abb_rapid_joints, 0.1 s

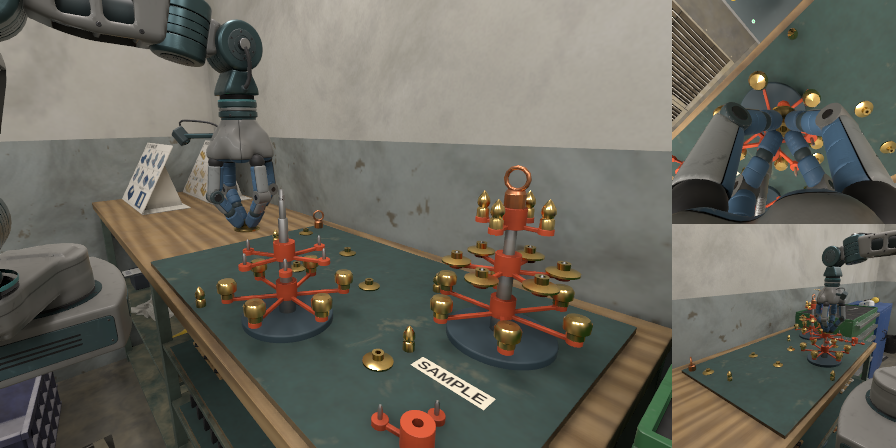R joints 115 -111 8 96 -2 76 -7, 348 -174 190, 0 1 -100, 100 8 0, 11, tips 0 -16 157, 15 0 157, 0 14 157, -16 0 157. Torso joints 579. Base. Camera 87 -739 339, 61 75 -26, 78 -63 -1
MoveAbsJ [115.4,-110.9,8.2,95.7,-1.8,76.0,-7.3], vmax, fine, tool0;
g_MoveTo 11.5;
Set_thumb [0.0,-16.1,156.8];
Set_index [14.9,0.0,156.6];
Set_middle [0.0,14.4,157.2];
Set_ring [-15.6,0.0,156.5];
Set_torso [579.5];
Set_base [0.0,0.0,0.0];

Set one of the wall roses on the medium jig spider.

MoveAbsJ [115.3,-110.9,8.2,95.8,-1.7,75.9,-7.3], vmax, fine, tool0;
g_MoveTo 0.0;
Set_thumb [0.0,-9.2,153.7];
Set_index [4.0,-1.0,151.1];
Set_middle [0.0,3.3,151.7];
Set_ring [-5.6,-1.0,151.5];
